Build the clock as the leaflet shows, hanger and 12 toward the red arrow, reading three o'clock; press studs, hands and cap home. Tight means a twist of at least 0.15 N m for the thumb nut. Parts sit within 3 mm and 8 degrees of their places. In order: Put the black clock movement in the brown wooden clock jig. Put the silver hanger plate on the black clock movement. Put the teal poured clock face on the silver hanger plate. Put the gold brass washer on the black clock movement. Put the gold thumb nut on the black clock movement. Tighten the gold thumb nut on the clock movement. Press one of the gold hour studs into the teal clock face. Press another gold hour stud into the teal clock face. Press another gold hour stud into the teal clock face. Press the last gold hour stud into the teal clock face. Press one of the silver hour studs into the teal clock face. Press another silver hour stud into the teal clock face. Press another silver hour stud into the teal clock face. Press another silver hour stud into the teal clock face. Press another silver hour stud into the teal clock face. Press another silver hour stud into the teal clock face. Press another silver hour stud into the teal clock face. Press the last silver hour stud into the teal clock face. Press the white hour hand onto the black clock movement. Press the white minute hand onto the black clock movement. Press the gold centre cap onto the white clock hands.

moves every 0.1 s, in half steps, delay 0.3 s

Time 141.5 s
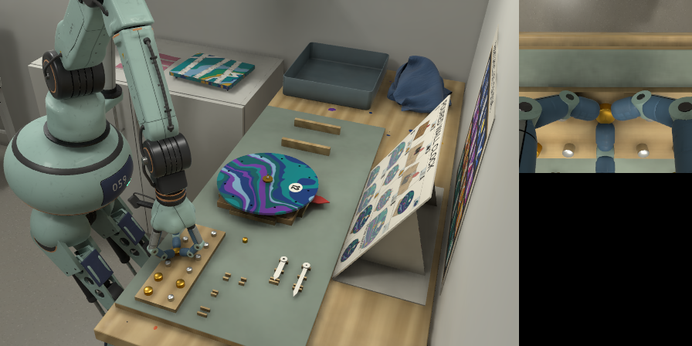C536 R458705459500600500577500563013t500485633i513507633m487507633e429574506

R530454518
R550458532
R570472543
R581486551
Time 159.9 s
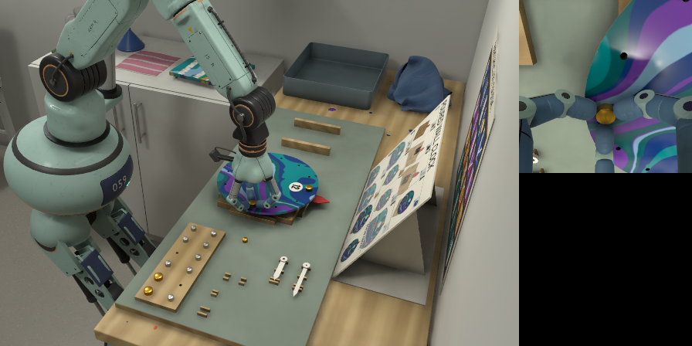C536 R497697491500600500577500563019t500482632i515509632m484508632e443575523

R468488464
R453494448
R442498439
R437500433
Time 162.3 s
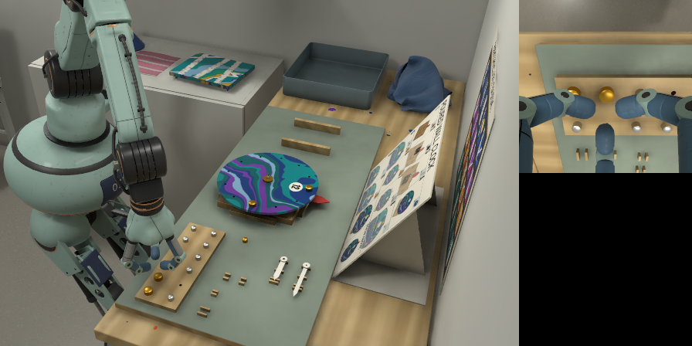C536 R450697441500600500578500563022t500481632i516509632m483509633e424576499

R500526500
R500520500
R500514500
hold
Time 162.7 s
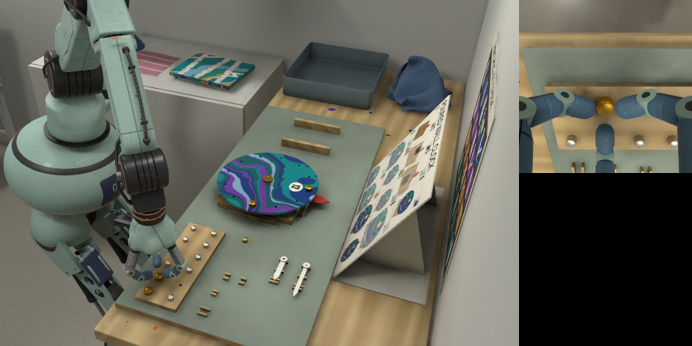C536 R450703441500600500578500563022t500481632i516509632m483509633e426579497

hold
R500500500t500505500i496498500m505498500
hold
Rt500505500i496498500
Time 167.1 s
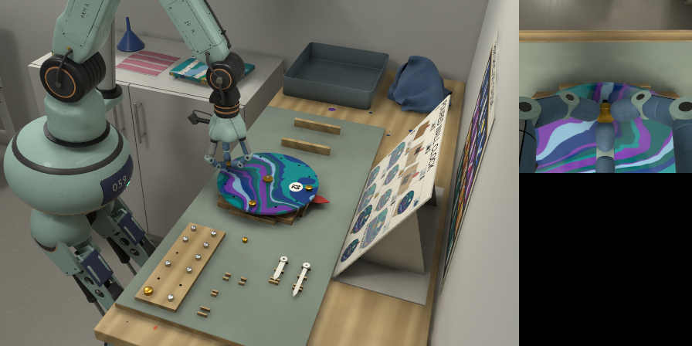C536 R482694525500600500578500563012t500485632i513507632m488507632e431562539

R500510500
R500506500
hold
hold
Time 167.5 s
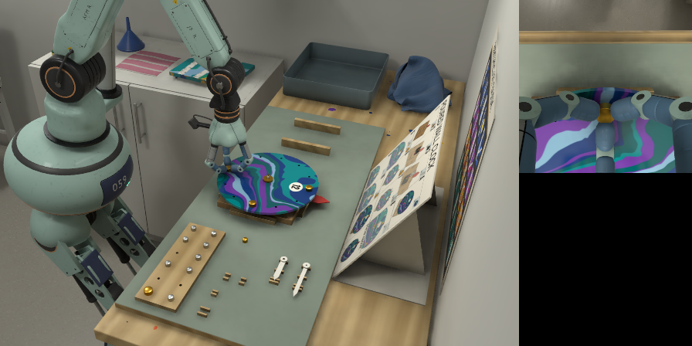C536 R482697525500600500578500563012t500485632i513507632m488507632e433564538

Rt500509495i489493492m512493491
Rt500517488i479488482m521487480
Rt500523481i473484470m528484468
Ri472484470
Rt500520484i475485475m525485473
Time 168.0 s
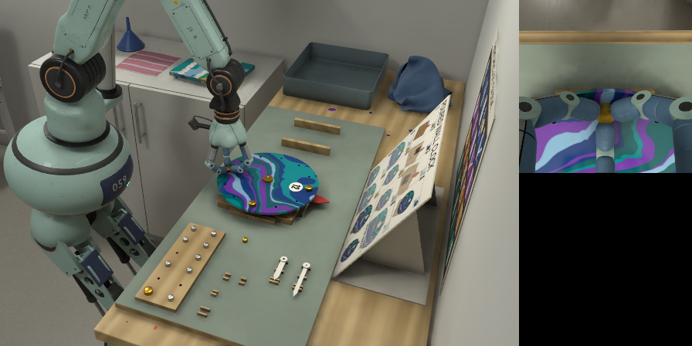C536 R482697525500600500578500563012t500486632i513507631m488507632e433564538

Rt500516487i479487480m522487479
R503502500t500518485i476486477m524485476
R504502499
R504504499t500517486i478487479m523486477
R504506499t500520484i475485476m525485474
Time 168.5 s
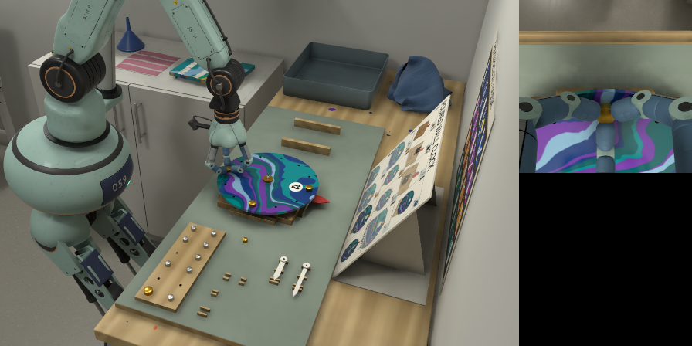C536 R482697525500600500578500563012t500486632i513507632m488507632e433564538

R506506497t500522482i473484472m527484470
R506508497t500522481i472484470m528483468
R507510498
R507514498
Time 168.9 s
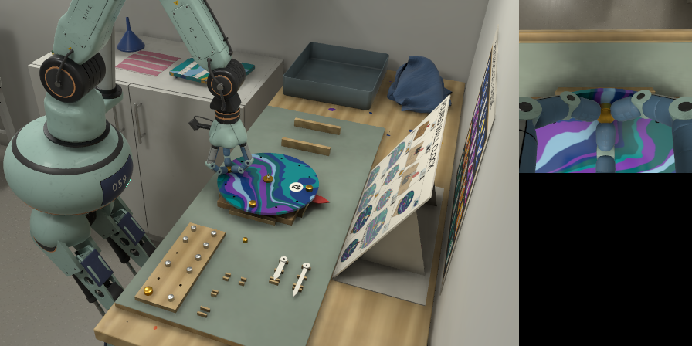C536 R482697524500600500578500563012t500486632i513507632m488507632e434564538

R507518498
R507522498
R507524498
R508526497
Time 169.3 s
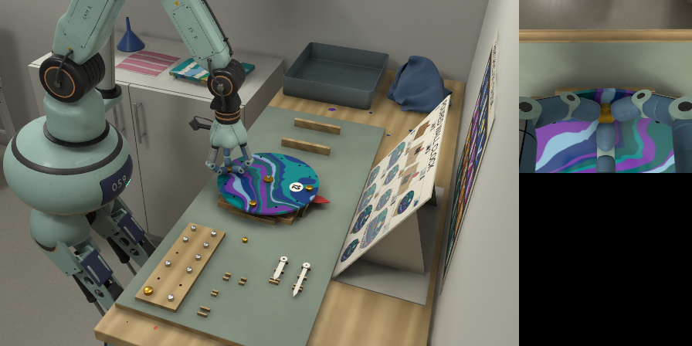C536 R482698524500600500578500563012t500486632i513507631m488507632e434564538

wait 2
R504518499
R503512500
R500508500
R500502500t500518487i477488479m523487478
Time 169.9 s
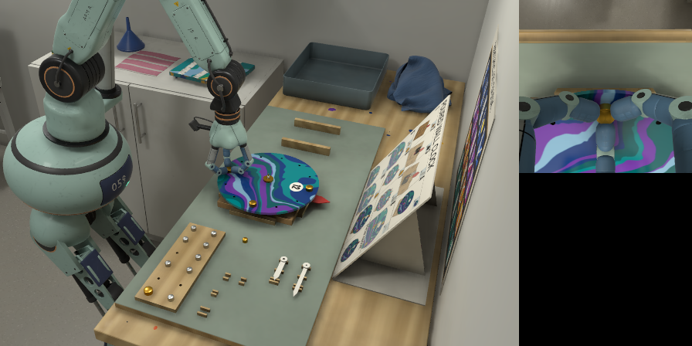C536 R482698525500600500578500563012t500485631i513506631m488507631e434564538

R499500501t500506496i491495494m509495494
R497498500t500499500i501500500m499500500
Rt500496500i503501500m498501500
R500498500
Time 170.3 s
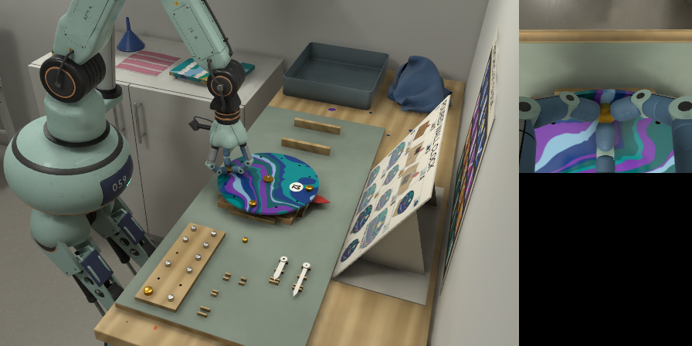C536 R482698525500600500578500563012t500486631i513506631m488507632e434564538

Rm499501499
Rt500500499i500501500
Rt500501500i500501500m498501500
Rt500500501i500501501
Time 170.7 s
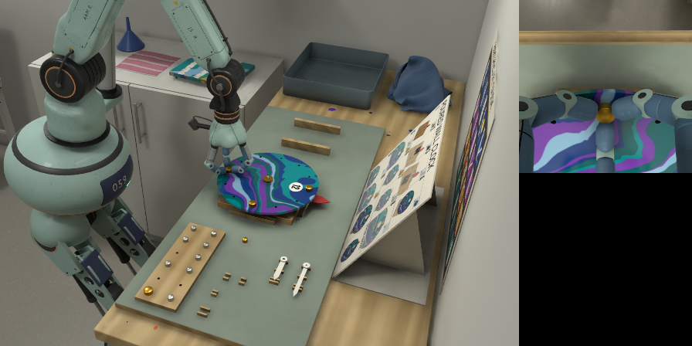C536 R482697525500600500578500563018t500482631i516507631m486508632e433564538

R500498500t500499501i501501501m498501501
R499490499i501501501
R497480492
R490482470
R479490447i500501500
R472494425
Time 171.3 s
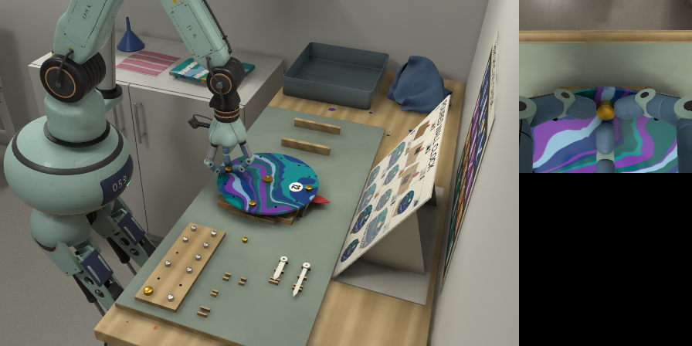C536 R482696524500600500578500563020t500482632i516508632m484509632e433563538

R468498413
R463500406
R462500402
R462500396
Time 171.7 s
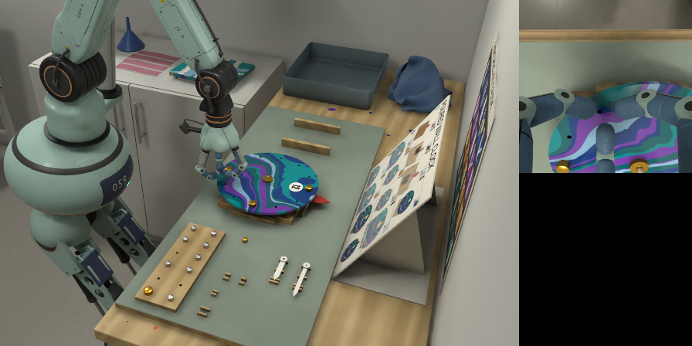C536 R476693509500600500578500563021t500481632i516509632m484509632e428562533

R462502399
R460502397
R460500397
R460500397
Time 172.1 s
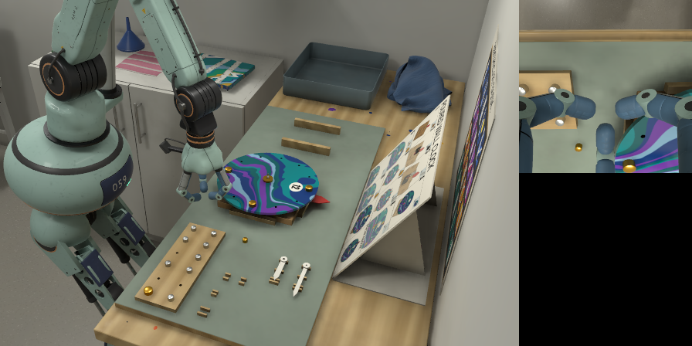C536 R468693487501600501578499563021t500481632i516509632m484509632e427564525

R460502397
R460502397
R460500397
R463500403
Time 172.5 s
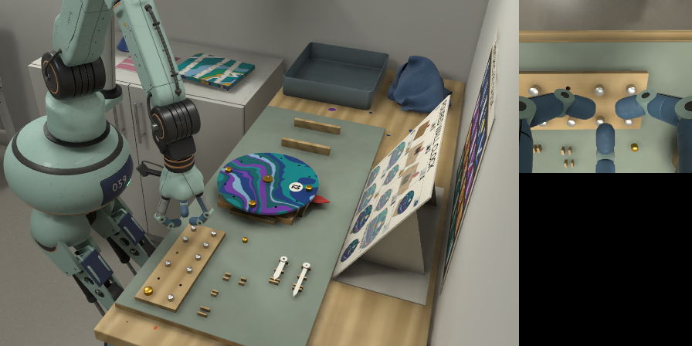C536 R459693465501600501578499563021t500481632i516509632m484509632e425567514

R465502407499500501500
R470504418
R475506431
R482508452
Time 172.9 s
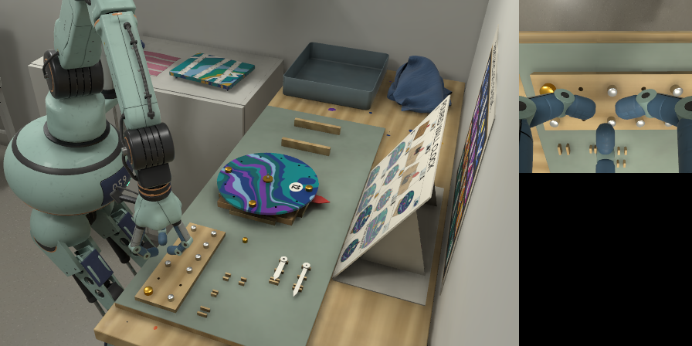C536 R451693443500600501578499563021t500481632i516509632m484509632e423573502

R487510468
R494508483
hold
R500500500
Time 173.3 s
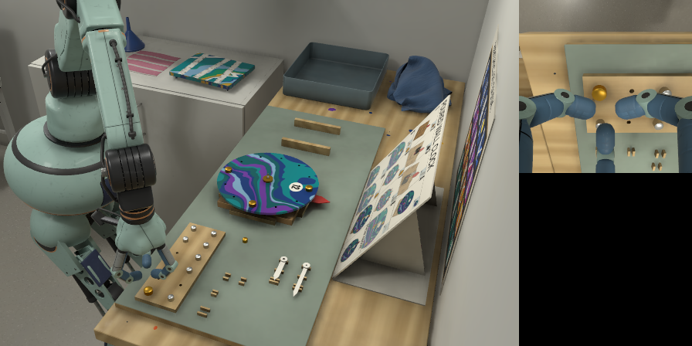C536 R446695432500600501578499563021t500481632i516509632m484509632e422578495

hold
hold
R501512501
R506524503
R504534501
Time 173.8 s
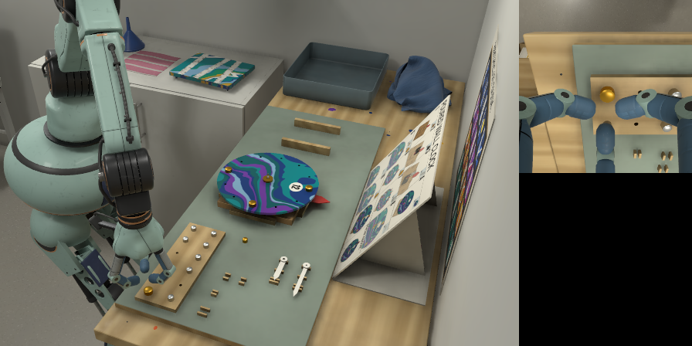C536 R446696431500600500578500563021t500481632i516509632m484509632e422579495

R501536501
R499532501
R500522500
R500510500
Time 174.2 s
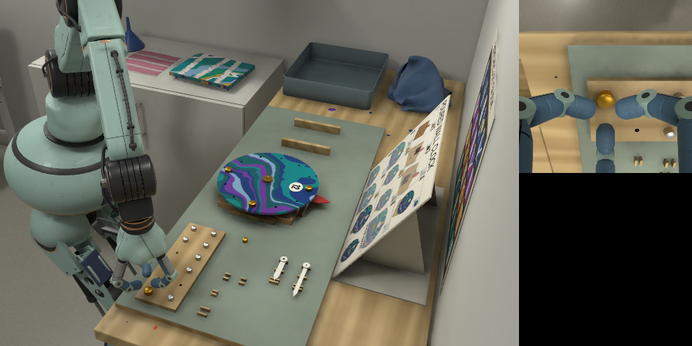C536 R447700431500600500578500563021t500481632i516509632m484509632e423581493

R501504501
hold
R500500500t500505500i496498500m504498500
hold
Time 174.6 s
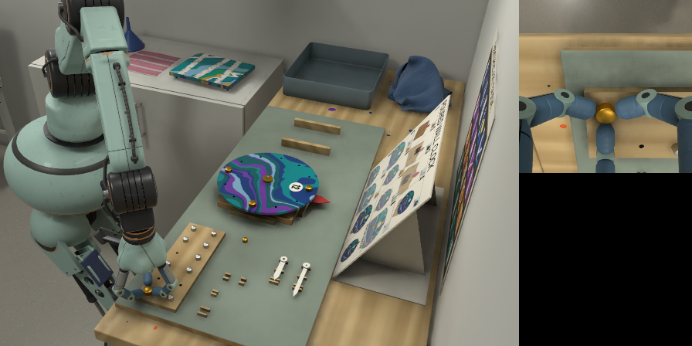C536 R447705431500600500578500563021t500481632i516509632m484509632e424583491

Ri496497500m504498500
Rt500499500i496497500
Rt500500499i498498498m502498498
Rt500503498i496498496m505497496
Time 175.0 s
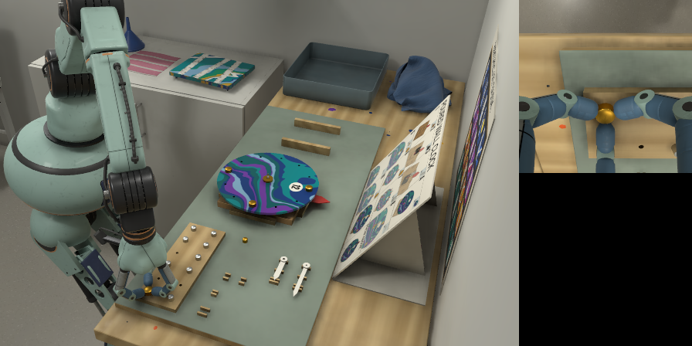C536 R447705431500600500578500563015t500485632i514508633m486508633e424583491

Rt500503498i497499497m504498497
Rm503499498
Rt500502499
hold
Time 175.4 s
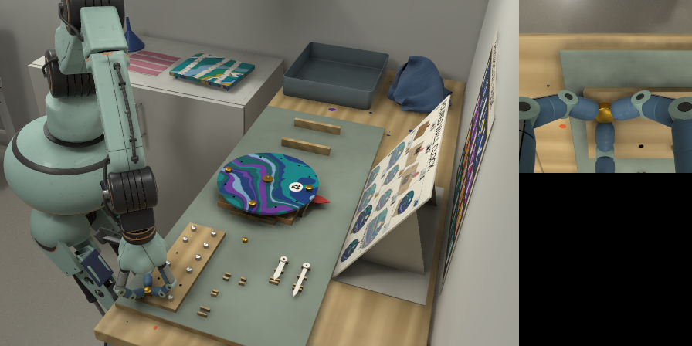C536 R447705431500600500578500563013t500484632i513507632m487507632e424583491

hold
R500490500
R500480500
R500466503
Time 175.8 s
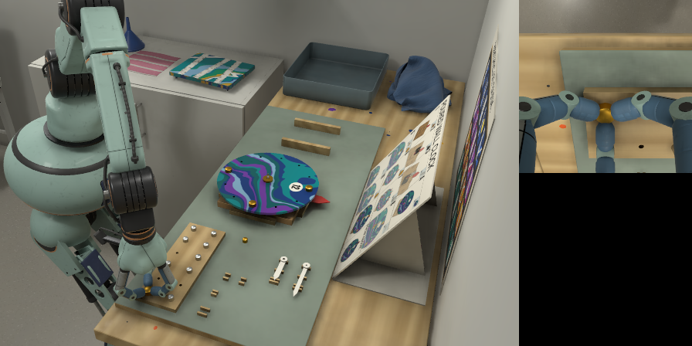C536 R447705431500600500578500563013t500485632i512507632m487507632e424583491

R504456507
R514448522
R526448539
R541458562
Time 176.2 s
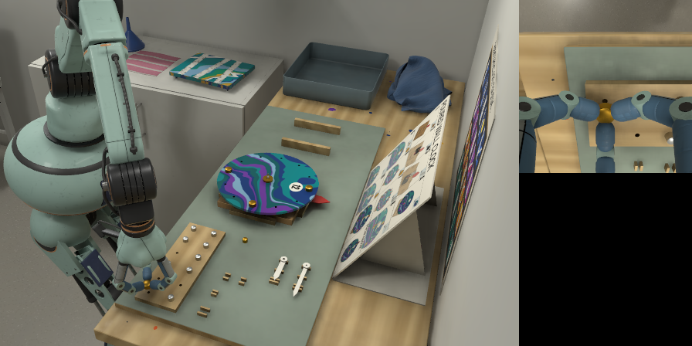C536 R447700432500600500578500563013t500485632i512507632m487507632e424581493

R549476578
R554490585
R555496587
R557500588
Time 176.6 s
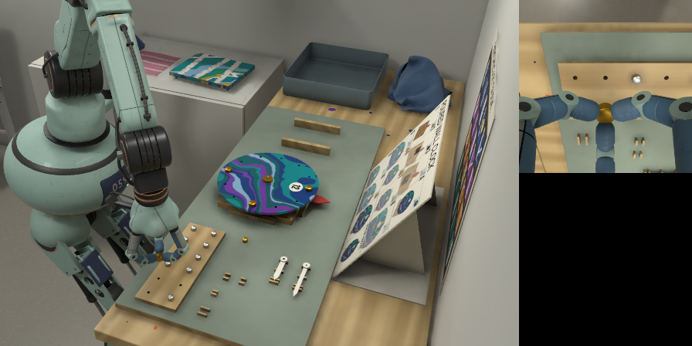C536 R455690445500600500578500563013t500485632i512507632m487507632e424572505

R557500588
R555500587m503498498
R555500590
R558500590t500503498i497498498m504497497
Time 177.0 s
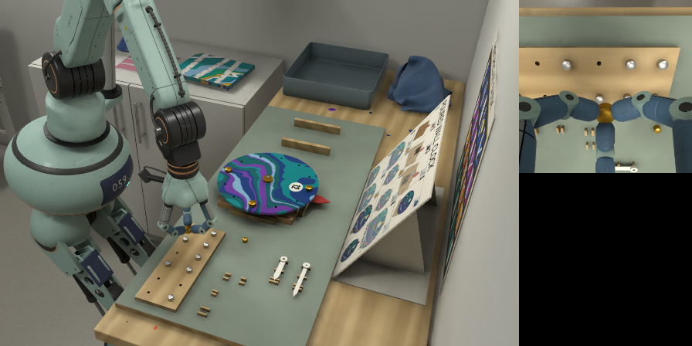C536 R468689464500600499578501563013t500485632i512507632m487507632e428568515

R557500588
R555500587
R557500588
R557500588i496497498m504498498
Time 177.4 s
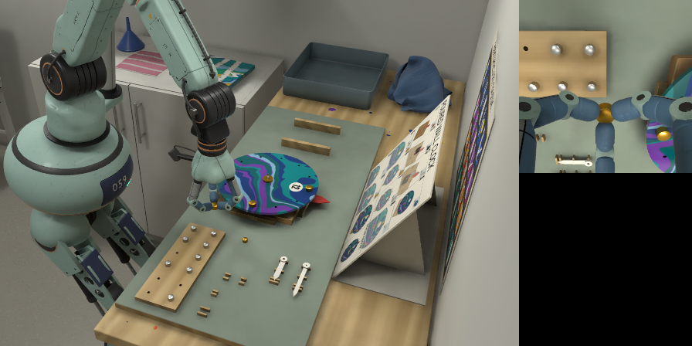C536 R480689483499600499578501563013t500485632i512507632m487507632e431566523

R555500590
R555500587
R557500588
R557500588
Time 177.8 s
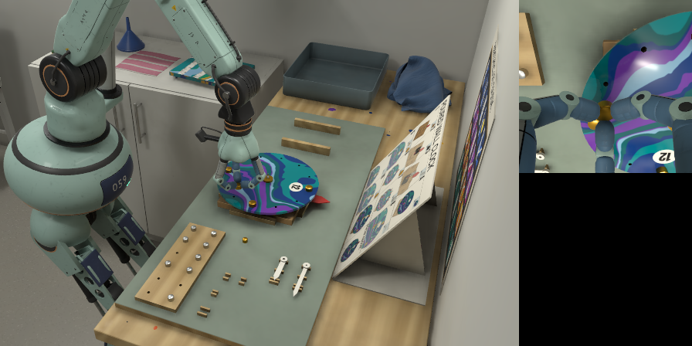C536 R491689500499600499578501563012t500485631i512507632m488506632e435566529

R555500587
R552500584
R549502578
R542506566
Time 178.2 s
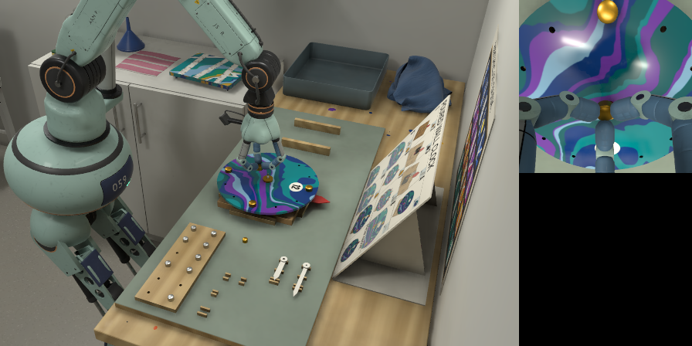C536 R504689522499600499578501563012t500485631i512507632m488506632e441569537

R533508552
R523512539
R516514527501500499500
R509510511
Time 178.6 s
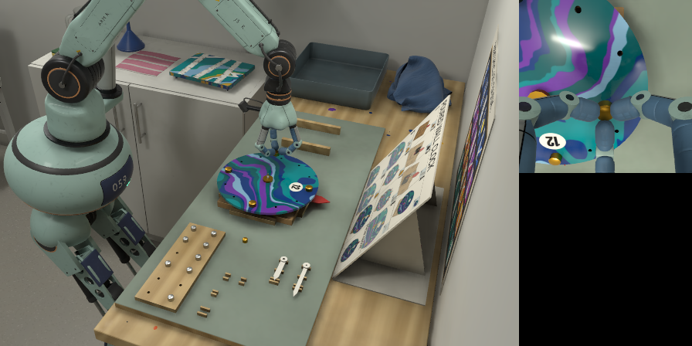C536 R514690536499600499578501563012t500485631i512507632m488506632e447572543

R503502503501500499500
R500500500
hold
hold
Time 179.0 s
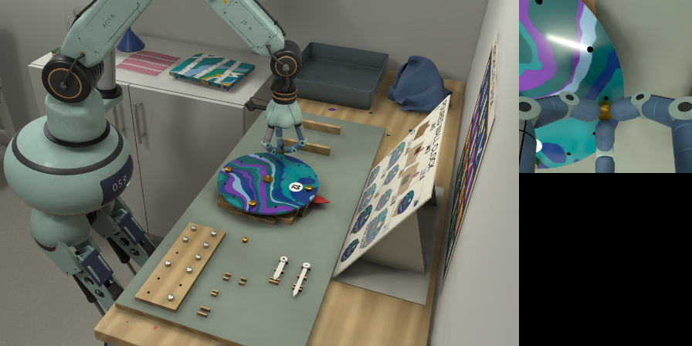C536 R516692540500600500578500563012t500485631i512507632m488506632e449574544

R500502500
R500506500
R500510500
R500512500
R500514500
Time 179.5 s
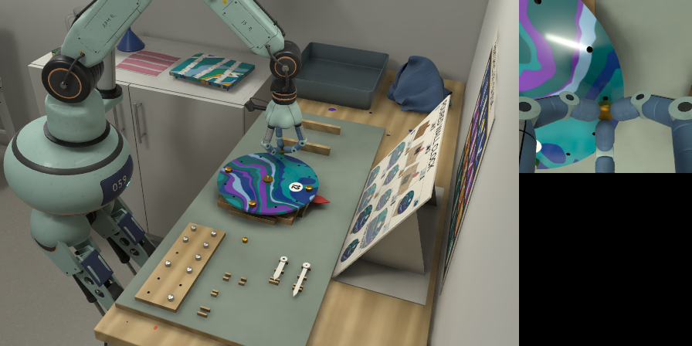C536 R516692540500600500578500563012t500485631i512507632m488506632e449574544

R500514500
R500510500
R500508500i495497496m503498498
Rt500502499i497498497m501499499
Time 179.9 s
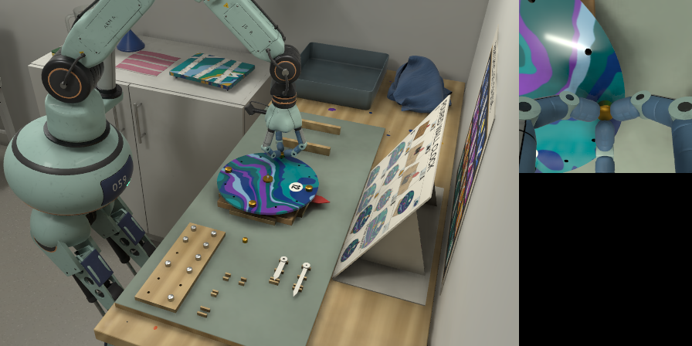C536 R516696540500600500578500563012t500485631i512507632m488506632e451575544

Rm502499500
Rt500503499i497497498m503499499
Ri496497498
Rt500506497i493495495m507497496
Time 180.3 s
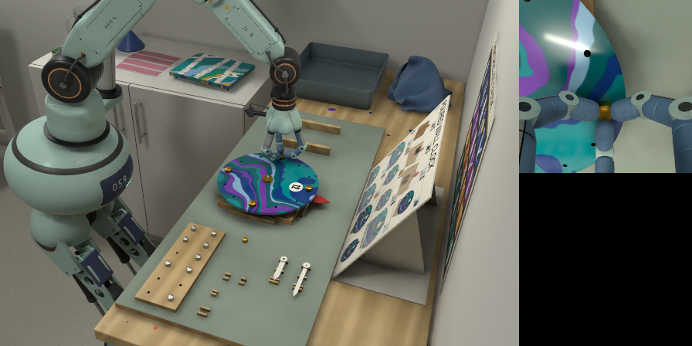C536 R516696540500600500578500563012t500485631i512507632m488506632e451576544

Rt500513491i483490486m516491487
Rt500520484i474486474m525486475
Rt500523481i472484468m528484470
Ri471484468
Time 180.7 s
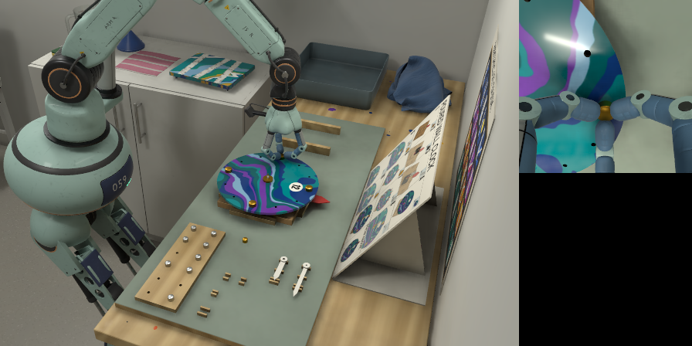C536 R516696540500600500578500563012t500486632i513506632m488506632e451576544

Rt500522480m529485469
Ri472484469
R500504497
hold
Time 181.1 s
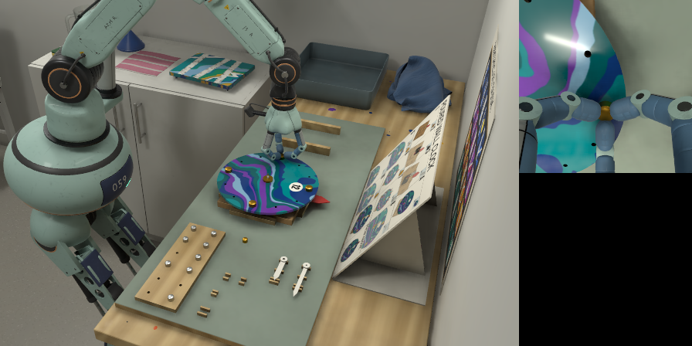C536 R516696540500600500578500563012t500486632i512507631m488507632e451576544

R499506496
R499506496m527481468
R500508494
R500510494
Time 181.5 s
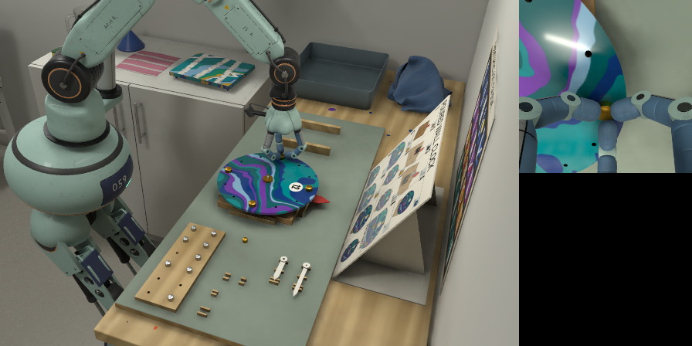C536 R516696540500600500578500563012t500486632i513507632m489509632e451576543

R499512496
R499516496
R499520496
R499524496
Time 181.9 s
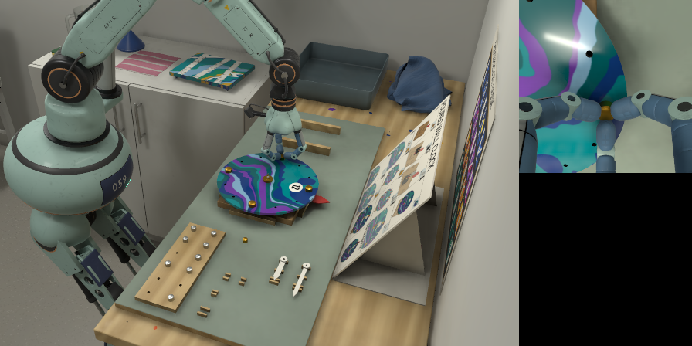C536 R516696539501600500578500563012t500487632i513507632m488507632e451576543

R497524494
R497526494
hold
hold
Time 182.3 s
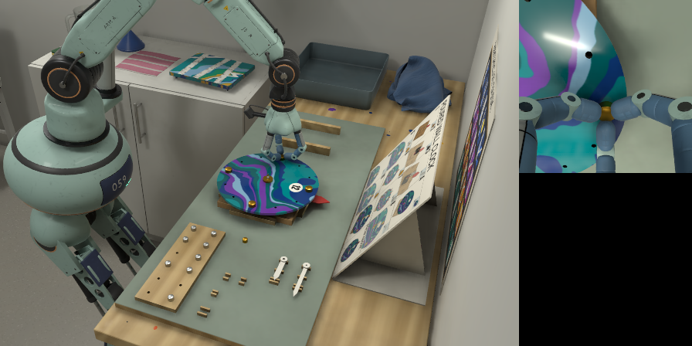C536 R516697539501600500578499563012t500487631i513507632m488507632e451576543

R499520499
R500514500
R500508503
R500504503t500517487i476487478m523486478
R500500503t500506496i490495494m510495494
R500500503t500499500i500501500m500501500
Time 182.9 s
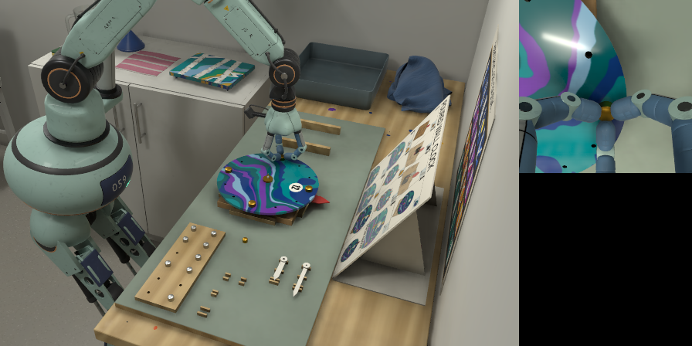C536 R516697539501600500578500563012t500487631i513507632m488507632e451576543

R500500503t500497499i503502500m498502500
Rt500496499i504503500m496503500
Ri503502500
Rt500497501
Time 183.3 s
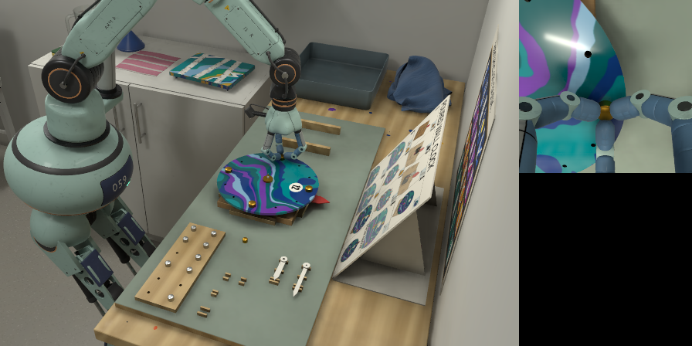C536 R516697539500600500578500563012t500486632i513506632m488506632e451576543

Ri501501500m498501500
hold
R500498500t500500501i500501500m500499500
R500488500t500504499i495498498m505497498
R497478497t500503500i497499500m502498500
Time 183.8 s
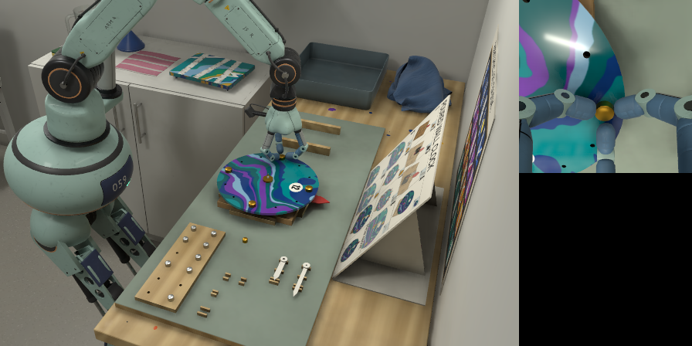C536 R516697540500600500578500563021t500481632i516509632m484510632e451576543

R488472483t500505497i494496496m506497496
R478474465t500499501i501500501m500500501
R468482444t500503498i495497497m506497497
R458490429t500499502i502501503m498501503
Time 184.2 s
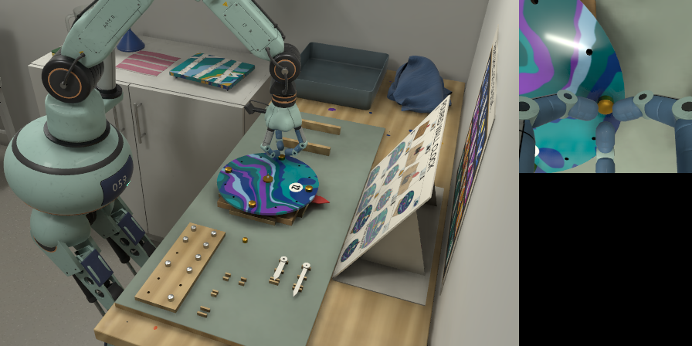C536 R516693539500600500578500563015t500484632i513508632m487508632e450575544

R451494419m498501502
R449498415i503502502
R449500412
R448502410
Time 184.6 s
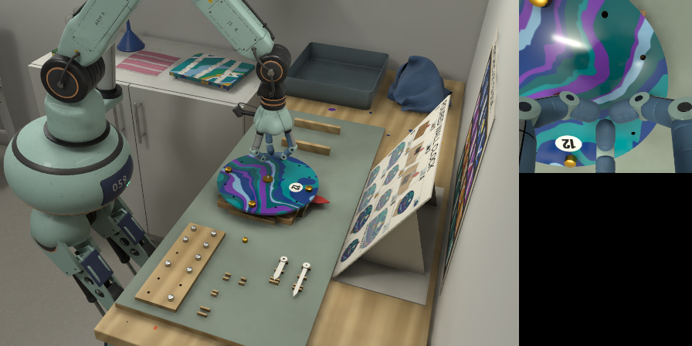C536 R508690526500600500578500563011t500485631i512506631m489506631e444570539

R446500412
R446500412
R446500412
R448502413
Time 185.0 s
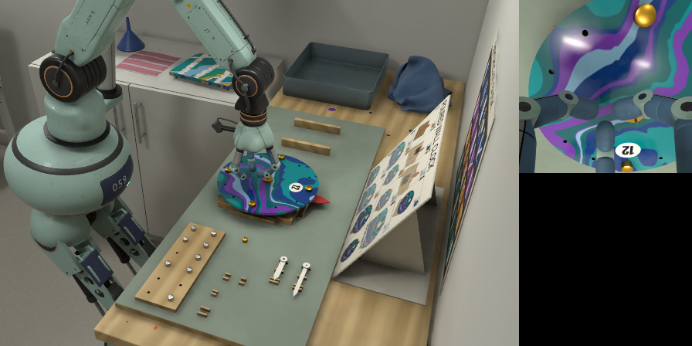C536 R495689505501600501578499563015t500484633i514508632m487508633e437567531

R451504416
R454506422
R461512434
R469518448
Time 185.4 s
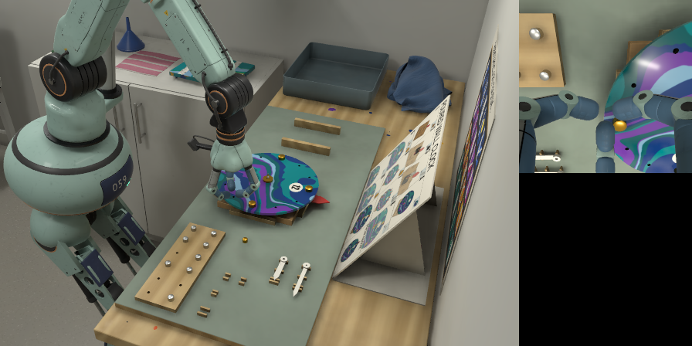C536 R483690486501600501578499563015t500484633i514508632m487508633e433567523

R480522466
R488524483
R496516493
hold
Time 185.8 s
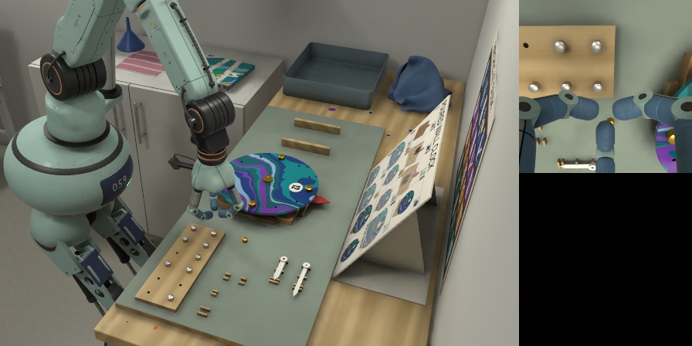C536 R476693474500600501578499563015t500484633i514508632m487508633e432570517

hold
hold
hold
R501512501
R501524501
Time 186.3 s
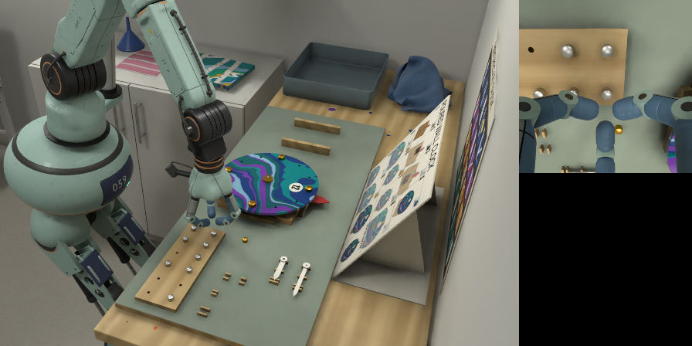C536 R476695473500600501578499563015t500484633i514508632m487508633e433571516

R501534501499500501500
R501538499
R500534500
R500522500
